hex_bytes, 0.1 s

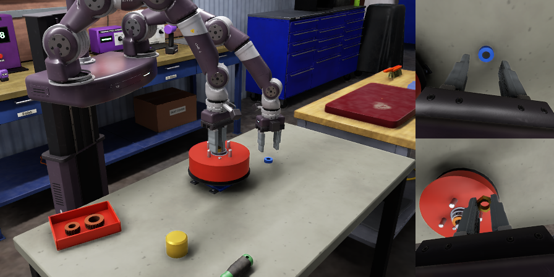R 26 502 1098, 0 100 0, -70 0 -71, 22. L 222 606 1322, 0 100 0, 95 0 32, 52. Base. Camera 668, 0 40 92, 100 1 0

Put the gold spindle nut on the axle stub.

78971F7B2801801618FFA800800800800800800733800800800
